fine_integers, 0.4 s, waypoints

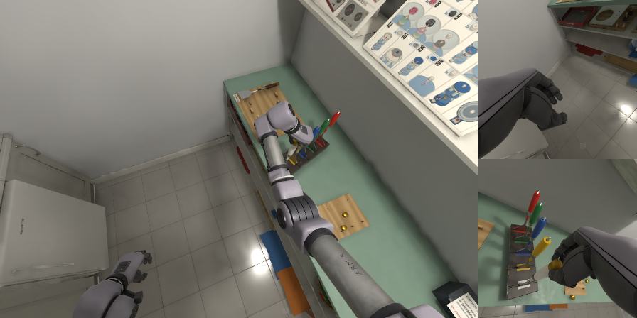R 601 -293 322, 1 1 -100, -10 -99 -1, 17, tips 15 30 124, 22 62 125, 5 62 124, -12 43 56, -28 40 51. L 195 337 214, -21 0 -98, -98 4 21, 26, tips 15 -26 124, 22 -68 126, 5 -68 126, -11 -40 66, -27 -38 59. Base. Camera 222 -7 993, 44 -5 -90, -11 -99 0
60070,-29279,32190,-31318,1613,-119,1670,1479,3043,12388,2178,6191,12515,500,6235,12450,-1176,4263,5566,-2772,4007,5091,19481,33722,21362,20666,-21458,-2152,2647,1460,-2619,12409,2231,-6761,12560,500,-6770,12560,-1129,-3982,6560,-2709,-3782,5919,0,0,0

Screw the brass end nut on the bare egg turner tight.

60051,-29395,32218,-29894,9517,-14,195,1656,4380,12035,2081,5426,12330,500,5690,12250,-1165,4267,5558,-2732,3934,5138,19483,33683,21365,20655,-21450,-2153,2667,1458,-2609,12410,2255,-6764,12559,500,-6776,12557,-1150,-3986,6515,-2743,-3793,5858,-19,-20,-1
